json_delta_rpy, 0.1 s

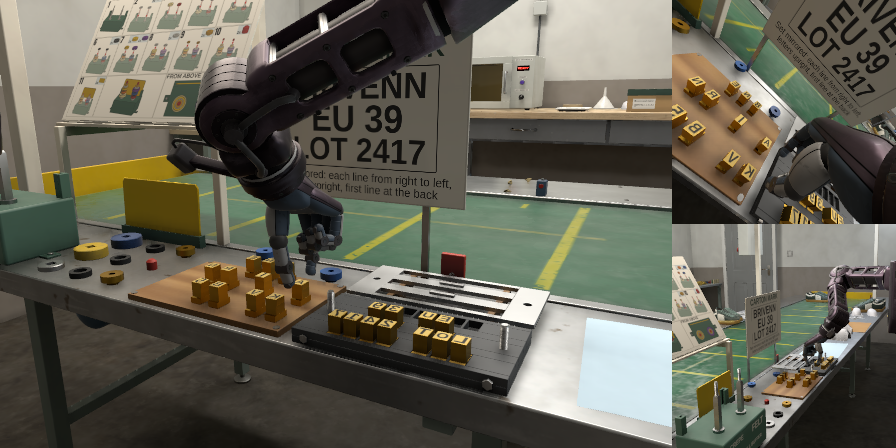R 403 -68 54, 0 -3 -100, 100 -2 0, 17, tips 13 19 105, 13 61 106, 5 37 62, -8 35 54, -18 33 49. Base. Camera -54 -371 242, 84 48 -24, 49 -87 -1

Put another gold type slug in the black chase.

{"arm": {"position": {"x": -3.9, "y": 22.5, "z": -0.3}, "little": {"little_x": 0.9, "little_y": -0.1, "little_z": 1.4}}}
